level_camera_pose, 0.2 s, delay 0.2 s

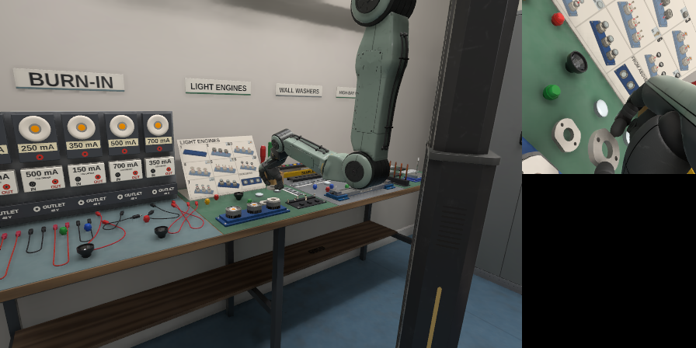R 60 354 1195, 27 94 23, -57 -3 82, 22, tips 22 28 129, 23 84 131, 8 54 76, -14 52 67. Base. Camera 1233, 0 24 97, 100 -2 0
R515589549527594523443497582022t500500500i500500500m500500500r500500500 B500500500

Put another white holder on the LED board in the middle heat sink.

R503589529527594521444497583006t501506499i501494498m500499501
